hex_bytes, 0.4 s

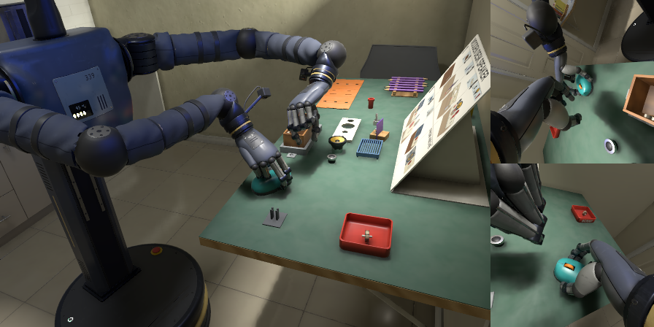R 35 468 762, 27 95 13, 49 -1 -87, 51, tips 17 12 124, 24 78 125, 7 80 125, -10 43 56, -22 42 51. L 116 397 821, 8 91 -40, 87 14 48, 18, tips 15 -24 124, 15 -70 125, 6 -44 74, -10 -40 66, -22 -39 59. Camera 491, -5 49 87, 100 9 0

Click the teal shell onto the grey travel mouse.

7F18008138008008005847F876E8088038738067FE87480780380280F8047F381A801801800800800800CF8800800800800800800800800800800800800800800800
